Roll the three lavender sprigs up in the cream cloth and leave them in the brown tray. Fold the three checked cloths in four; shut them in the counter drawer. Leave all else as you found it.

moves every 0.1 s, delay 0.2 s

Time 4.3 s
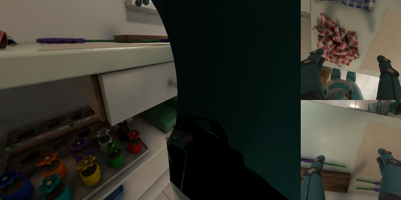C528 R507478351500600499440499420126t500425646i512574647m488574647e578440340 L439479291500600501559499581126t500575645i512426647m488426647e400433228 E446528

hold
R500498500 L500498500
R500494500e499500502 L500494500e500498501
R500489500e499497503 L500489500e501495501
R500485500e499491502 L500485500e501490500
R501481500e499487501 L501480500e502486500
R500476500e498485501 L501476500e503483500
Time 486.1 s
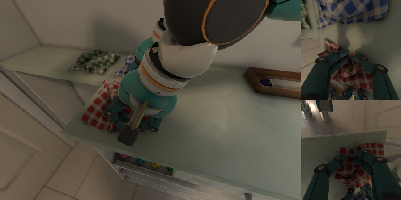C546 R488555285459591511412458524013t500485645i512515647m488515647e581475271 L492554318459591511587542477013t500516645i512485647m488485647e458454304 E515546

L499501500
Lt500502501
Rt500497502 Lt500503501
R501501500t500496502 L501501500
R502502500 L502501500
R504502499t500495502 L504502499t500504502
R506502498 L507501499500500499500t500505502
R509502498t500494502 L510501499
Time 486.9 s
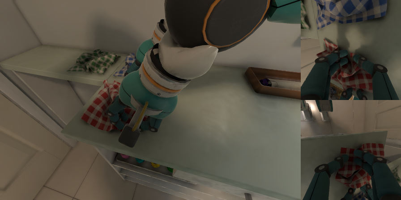C546 R488555285459591511412458523012t500486645i512515647m488515647e582476271 L492554318459591511588542477012t500514645i512485647m488485647e458454304 E515546

R510502497499500499500t500493502 L512501500499500499500t500506502
R512502496499500498500e506494499 L515501500499500498500t500507502
R513502496t500492502 L517501499
R513502497500500498500 L517501500500500498500t500508503
R514502496499500497500t500492503 L517502500500500498500
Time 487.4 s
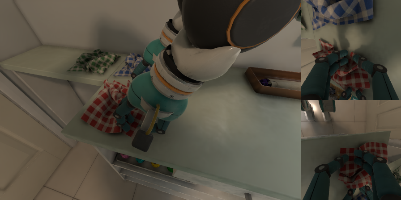C546 R492555284460591510412459524012t500486645i512515647m488515647e585474270 L497554318461591510588541476012t500514645i512485647m488485647e461456303 E515546

R514502496 L517502501500500498500t500508503
R512503497t500492503 L516502501
R512503497499500498500 L515502502499500499500
R512503496 L515502503t500509503
R513503496t500491503 L516502505500500498500
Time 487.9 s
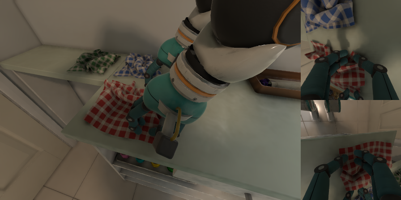C546 R498555282463592510411462524013t500485645i512515647m488515647e589472268 L506554318463593510589538476012t500515645i512485647m488485647e467458302 E515546

R513503496 L517503506
R513503496499500498500 L518503507t500509502
R513503496 L517503507500500499500
R512503497 L517503508
R512503497t500491502 L516503508500501499500t500509503
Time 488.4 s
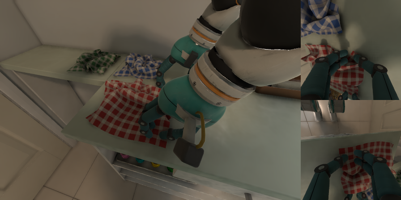C546 R505555280465593509410464524013t500485645i512515647m488515647e594471266 L515554321465593509590536476013t500515645i512485647m488485647e473462299 E515546

R511504497500500499500 L515503508t500509503
R510504497t500491502 L513503508500500499500
R508503497499501499500 L510503506
R507503498t500490503 L508503505
hold
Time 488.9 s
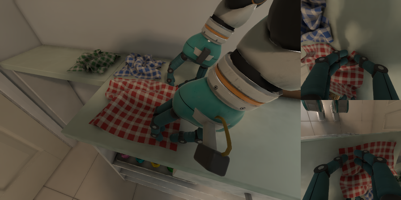C546 R510555278466594509409465523014t500484645i512515647m488515647e598470263 L522554325467594509591534476014t500516645i512485647m488485647e479466295 E515546

L502503501
hold
hold
R502503500499500499500 L501503502500500499500
R502503499499500498500 L502503504t500509503
R502503499499500497500 L503503506499500498500
